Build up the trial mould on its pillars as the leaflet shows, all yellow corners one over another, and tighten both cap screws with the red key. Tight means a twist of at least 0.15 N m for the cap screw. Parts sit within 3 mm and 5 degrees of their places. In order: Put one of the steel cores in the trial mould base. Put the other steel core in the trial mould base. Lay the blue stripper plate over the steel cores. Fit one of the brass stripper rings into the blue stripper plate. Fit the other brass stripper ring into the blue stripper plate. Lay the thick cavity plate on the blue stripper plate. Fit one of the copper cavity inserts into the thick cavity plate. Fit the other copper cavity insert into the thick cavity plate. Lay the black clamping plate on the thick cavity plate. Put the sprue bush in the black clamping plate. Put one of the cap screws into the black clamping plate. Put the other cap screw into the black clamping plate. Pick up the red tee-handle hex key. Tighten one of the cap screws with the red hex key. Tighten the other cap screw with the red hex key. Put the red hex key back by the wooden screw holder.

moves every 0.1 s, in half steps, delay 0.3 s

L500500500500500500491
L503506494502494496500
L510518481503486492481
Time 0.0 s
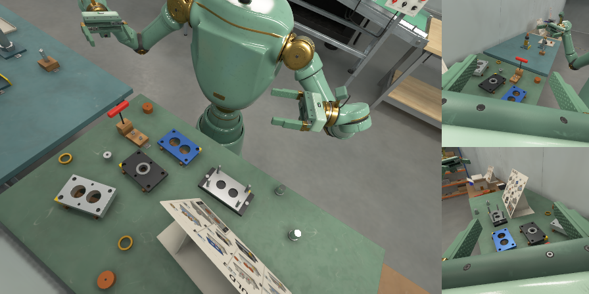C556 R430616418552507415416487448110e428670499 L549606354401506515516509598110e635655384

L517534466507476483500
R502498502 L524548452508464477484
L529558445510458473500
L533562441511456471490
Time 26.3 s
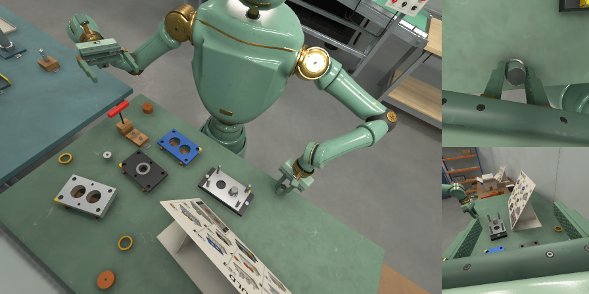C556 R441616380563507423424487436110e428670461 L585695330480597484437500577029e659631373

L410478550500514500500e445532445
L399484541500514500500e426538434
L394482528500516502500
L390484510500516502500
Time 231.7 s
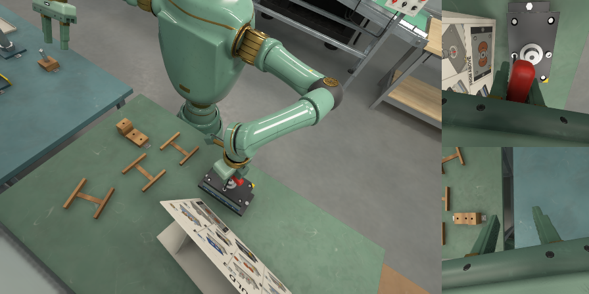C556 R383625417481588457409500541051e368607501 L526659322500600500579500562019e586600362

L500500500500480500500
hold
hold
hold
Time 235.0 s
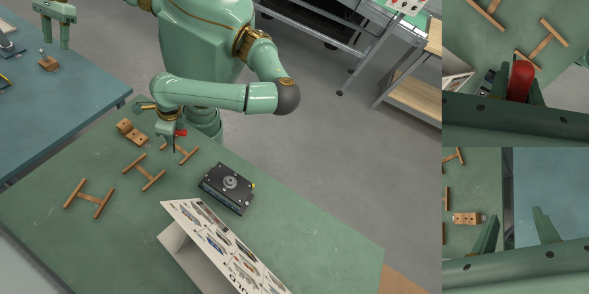C556 R383625417481588457409500541051e368607501 L477656355501600500515500599019e549596352

L411508560498444502500
L411508560498444502500
L413508558500446502500
L411506558500444502500
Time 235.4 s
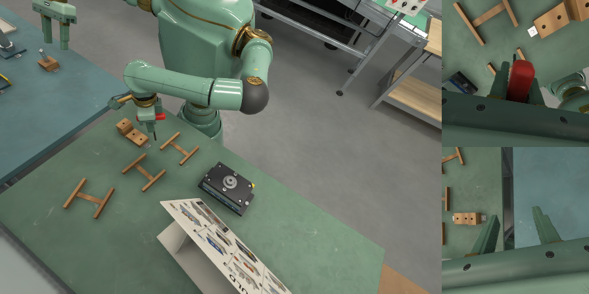C556 R383625417481588457409500541051e368607501 L461658366501600500480500598019e530599353

L413508556500446502500
L420510553498450502500
L432514546498458502500
L458524528500474502500
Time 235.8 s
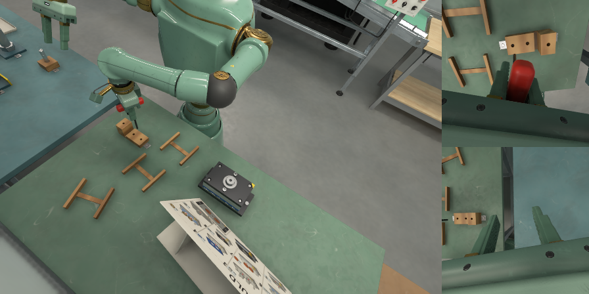C556 R383625417481588457409500541051e368607501 L441660380501600500439500579019e510602360

L485530509500490502500
L498522500
hold
hold
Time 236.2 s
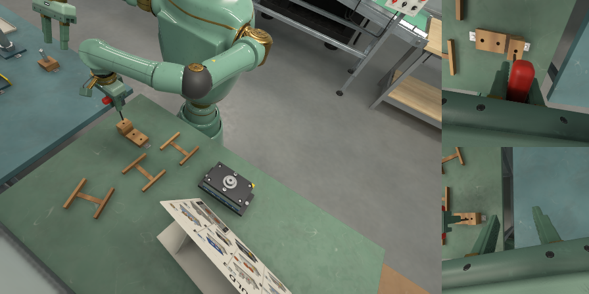C556 R383625417481588457409500541051e368607501 L427662389500600500419500559019e496606368

hold
hold
L504502498
L504506498
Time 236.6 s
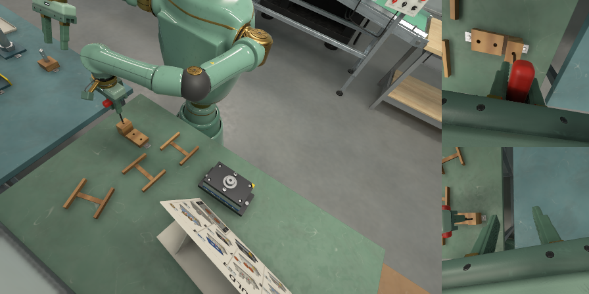C556 R383625417481588457409500541051e368607501 L426666389500600500418500558019e496608369

L502510500
L502510500
L502510500
L502510500
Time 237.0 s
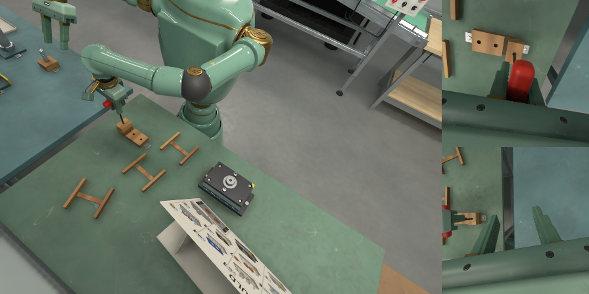C556 R383625417481588457409500541051e368607501 L427667389500600500418500558019e496608368

L500510502
L500510502
L500510500
L500510500
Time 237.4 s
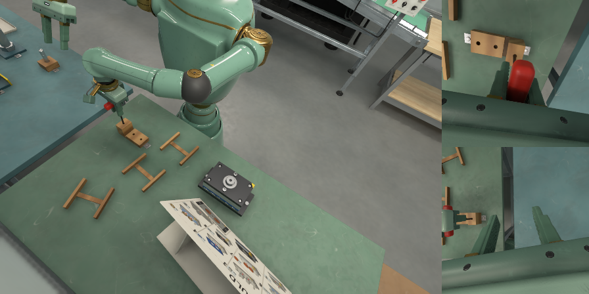C556 R383625417481588457409500541051e368607501 L427669389500600500418500558019e496610368

L502508500
L502510502
L502510500
L500510500
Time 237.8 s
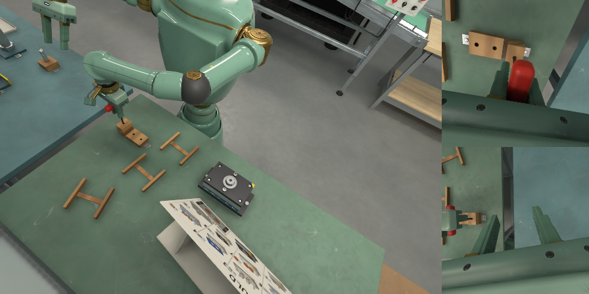C556 R383625417481588457409500541051e368607501 L427672389500600500418500558019e496611368

L500508500
L500510502
L500510502
L502510502
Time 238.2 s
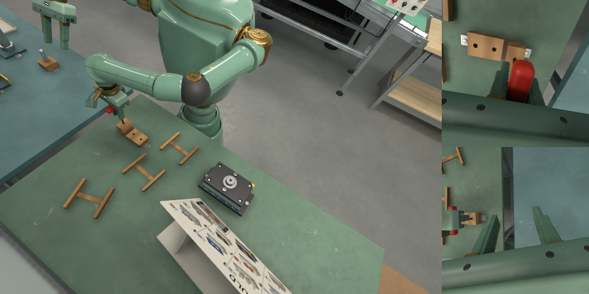C556 R383625417481588457409500541051e368607501 L427674389500600500418500558019e496613368

L502510500
L502510500
L500508500
L500508502
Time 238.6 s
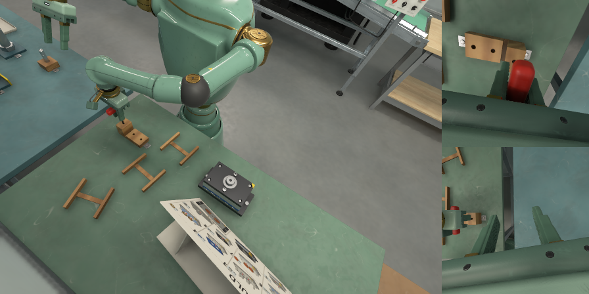C556 R383625417481588457409500541051e368607501 L427676389500600500418500558019e496614368

L500510502
L500510502
hold
L502504500
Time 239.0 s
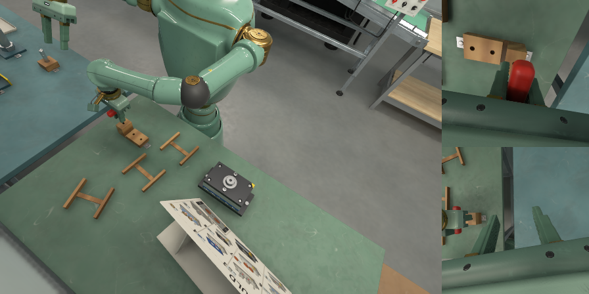C556 R383625417481588457409500541051e368607501 L427679389500600500418500558019e496615368

hold
hold
L500498500
hold
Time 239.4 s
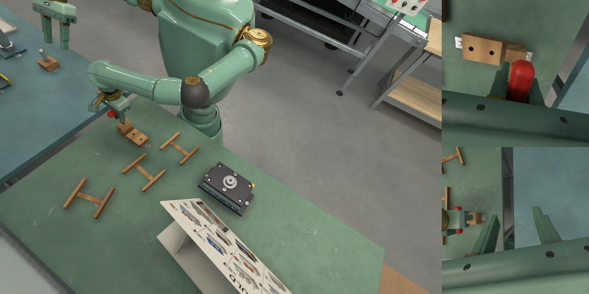C556 R383625417481588457409500541051e368607501 L427679389500600500418500558019e496616368

hold
hold
L502500502500500500522
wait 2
L500498500
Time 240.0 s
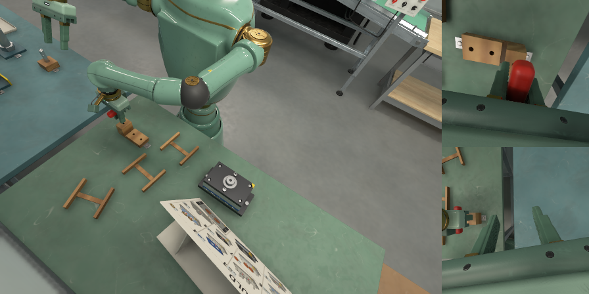C556 R383625417481588457409500541051e368607501 L426679389500600500418500558019e496616368

hold
L500484500
L502466500
L502440500
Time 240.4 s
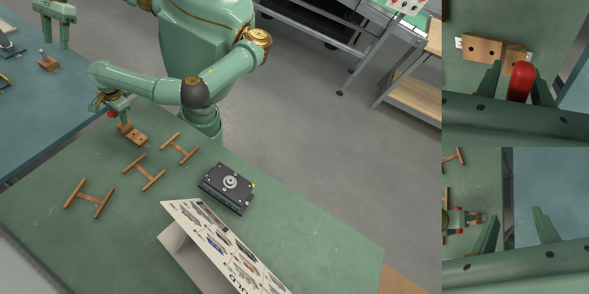C556 R383625417481588457409500541051e368607501 L427679389500600500418500558041e496616368

L502420502
L510408503494500503500
L525410506489500507500
L541420510481500512500
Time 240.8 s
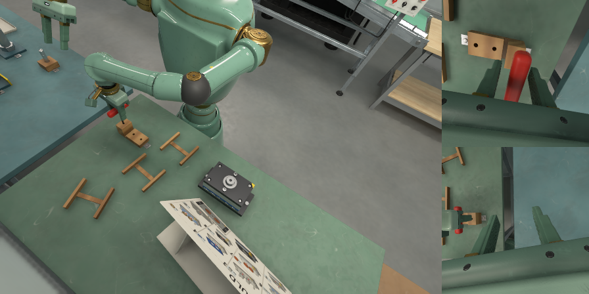C556 R383625417481588457409500541051e368607501 L427670389499600500418500558041e496612368

L555432513475500516500
L553448513477500516500
L539462509483500512500
L523478506490498505500
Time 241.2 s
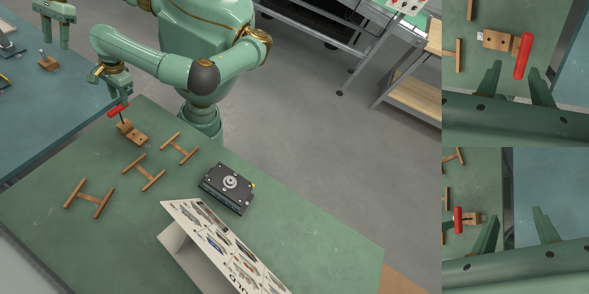C556 R383625417481588457409500541051e368607501 L431655390494600492418500558041e501599366

hold
hold
hold
hold
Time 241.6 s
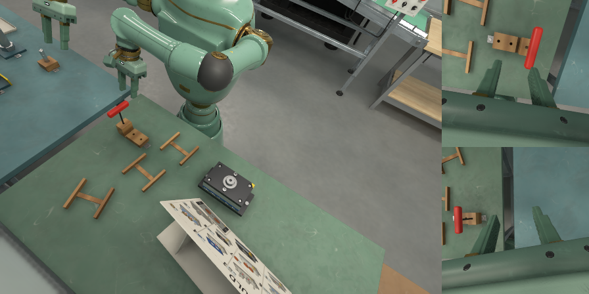C556 R383625417481588457409500541051e368607501 L440646392485597479418500557041e508592363

hold
hold
hold
hold
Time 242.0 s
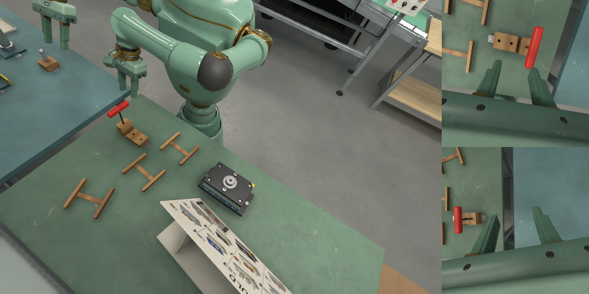C556 R383625417481588457409500541051e368607501 L440646392486597479418500557041e508592363

hold
hold
hold
hold
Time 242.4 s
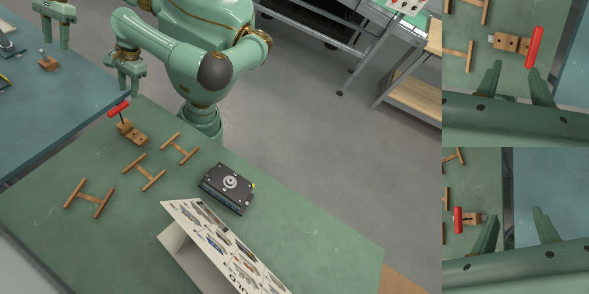C556 R383625417481588457409500541051e368607501 L440646392486597479418500557041e508592363

done
